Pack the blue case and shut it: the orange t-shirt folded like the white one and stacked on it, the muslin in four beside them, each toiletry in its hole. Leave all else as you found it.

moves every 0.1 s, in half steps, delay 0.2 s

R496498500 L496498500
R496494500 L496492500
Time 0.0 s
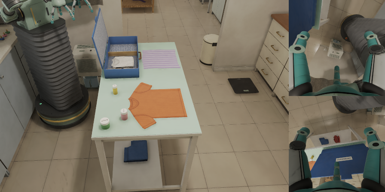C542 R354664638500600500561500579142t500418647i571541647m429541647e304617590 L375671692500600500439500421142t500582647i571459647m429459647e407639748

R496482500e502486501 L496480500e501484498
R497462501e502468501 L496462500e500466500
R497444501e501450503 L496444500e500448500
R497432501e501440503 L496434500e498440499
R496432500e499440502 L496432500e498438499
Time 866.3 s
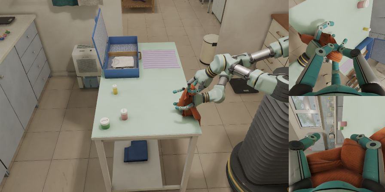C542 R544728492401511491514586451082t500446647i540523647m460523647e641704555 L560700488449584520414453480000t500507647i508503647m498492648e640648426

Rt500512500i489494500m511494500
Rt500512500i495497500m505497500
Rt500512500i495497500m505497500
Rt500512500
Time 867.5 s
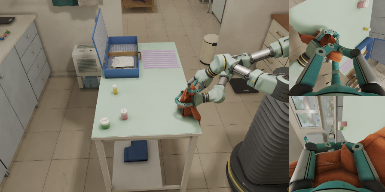C542 R544728492401511491514586451000t500487641i505500639m494499639e641704555 L560700488449584520414453480000t500507647i508503647m498492648e640648426

R501498494t500500502i497501502
Ri498501501m502501501
R501496494t500500501i498500501m502501501
R500496496t500499501i499500501m501501501
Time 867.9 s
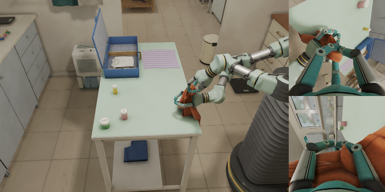C542 R544728492401511491514586451004t500484644i507502644m493502644e641704554 L560700488449584520414453480000t500507647i508503647m498492648e640648426

R501496494
R501498494i499500500
R501498494
R500498496m501500500
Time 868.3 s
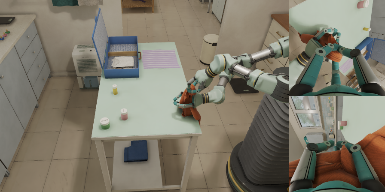C542 R543728491401511491514586451005t500484646i507503646m493503646e641704553 L560700488449584520414453480000t500507647i508503647m498492648e640648426

R500498496i499501500
R500498496
hold
R502498497
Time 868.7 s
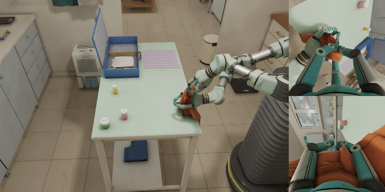C542 R543728490401511491514586451006t500484646i507503646m493503646e641704552 L560700488449584520414453480000t500507647i508503647m498492648e640648426

R502498497
R501498494
hold
hold
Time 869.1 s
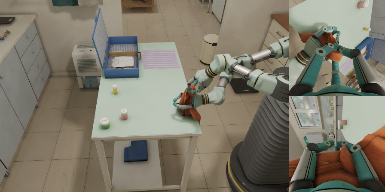C542 R543728489401511491514586451006t500484646i507504646m493503646e641704551 L560700488449584520414453480000t500507647i508503647m498492648e640648426

R502496497
L503496502
hold
hold
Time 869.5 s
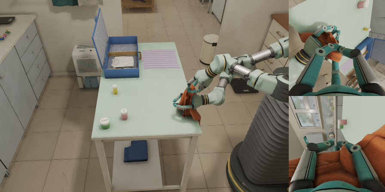C542 R543729489401511491514586451006t500483646i507504646m493503646e641704550 L560700487449584520414453480000t500507647i508503647m498492648e640648426

hold
hold
hold
R503496502
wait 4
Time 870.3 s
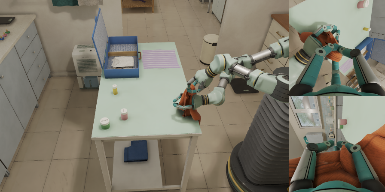C542 R543728488401511491514586451006t500484646i507504646m493503646e641704550 L560700488449584520414453480000t500507647i508503647m498492648e640648426

hold
Rt500506498i491495495m509495495
Rt500517491i479488484m521488484
Rt500525484i469483471m532483471
Rt500524484i467483468m533484468
hold
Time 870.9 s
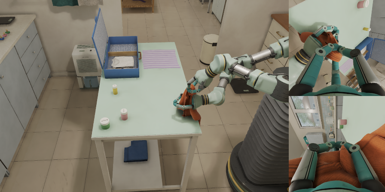C542 R543728488401511491514586451000t500490643i505500645m495500644e641704550 L560700488449584520414453480000t500507647i508503647m498492648e640648426

Ri468484469
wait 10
R507496500
R513494499500502500500 L503496499500498500500
R518494497
R523494498 L502496501500496500500
R525496497500502500500 L502496501500496500500
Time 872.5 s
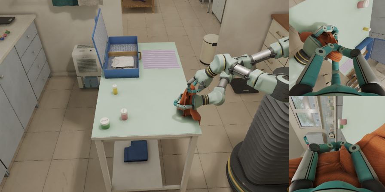C542 R543728488401511491514586451000t500491643i505500644m495500644e641705550 L559700488449584520414453480000t500507647i508503647m498492648e640648426

R525496497 L502496501500494500500
R528496496500504500500 L502496501500494500500
R529496499 L503496499500494500500
R532496498499504502500 L504496500500494500500
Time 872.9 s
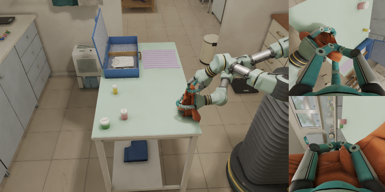C542 R547728488401511492514586451000t500491643i505500644m495500644e642706551 L559700488449584519415453478000t500507647i508503647m498492648e640648427

R533496500 L504496500500492500500
R536498499 L506496501
R539498501500502500500 L511496502
R541498502e506510509 L520500503
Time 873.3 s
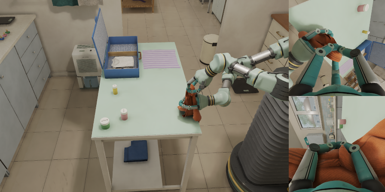C542 R551728487401511494512586451000t500491643i505500644m495500644e643708552 L559700487448584517415453475000t500507647i508503647m498492648e640647428

R544498501 L529502502
R546502502 L543506503502498501500
R547502504 L551508501
R545504504 L556512502
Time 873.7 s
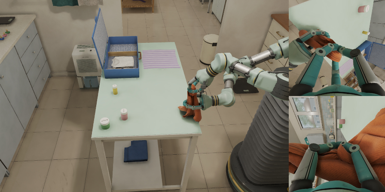C542 R557728488401511494512586450000t500491643i505500644m495500644e645711554 L561700488448584516416453474000t500507647i508503647m499492648e640646427

R546504502 L554514503
R541506502 L550514503
R541506502 L545516504
R538512503 L541518502
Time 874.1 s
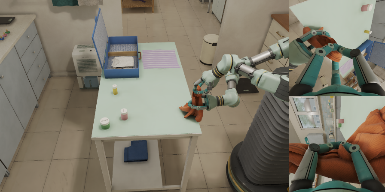C542 R564729488401511494512586450000t500491643i505500644m495500644e647714557 L569702488447584516416453473000t500507647i508503647m499492648e642645422

R536516503 L537522502
R534520502 L534522502
R531522503 L533524504
R529522502 L531524503
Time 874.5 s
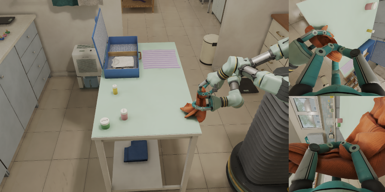C542 R570731488401511494512586450000t500491643i505500644m495500644e650718558 L576706488447584516416453473000t500507647i508503647m499492648e642644419

R528522501 L528524501
R525520501 L525524501
R522520502 L521522501
R519520500 L521522501
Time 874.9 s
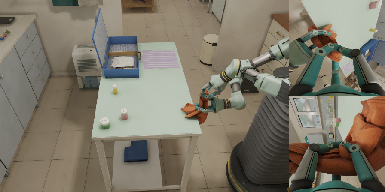C542 R575735489401511494512586450000t500491643i505500644m495500644e652722559 L580710489448584516416453473000t500507647i508503647m499492648e642646418

R516518501e504506498 L516520501
R514518500e502504497 L516520501
R513516501 L513518501
R512514503 L512516500
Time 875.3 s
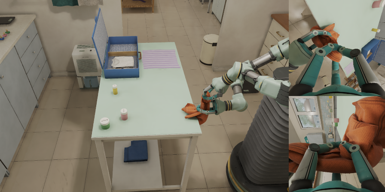C542 R578739489401511495512586451000t500491643i505500644m495500644e654724559 L583714489448584516416453473000t500507647i508503647m499492648e642648417

R511514502 L511514502
R511512502 L511514502
R509510501 L509512501
R507506500
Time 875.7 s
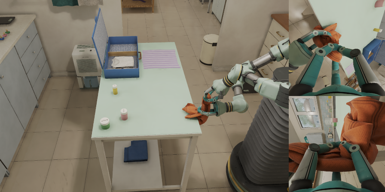C542 R579742489401511495512586450000t500491643i505500644m495500644e655725559 L585717489448584516416453473000t500507647i508503647m499492648e642649417

L504502500
hold
hold
hold
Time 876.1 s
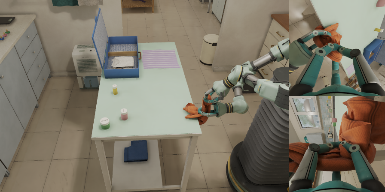C542 R580744489401511495512586450000t500491643i505500644m495500644e656726559 L586719489448584516416453473000t500507647i508503647m499492648e642651417

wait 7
R511496502 L504492500
R516496501 L504486500e500486507
R518498502 L504486500e500486507
Le500494504
hold
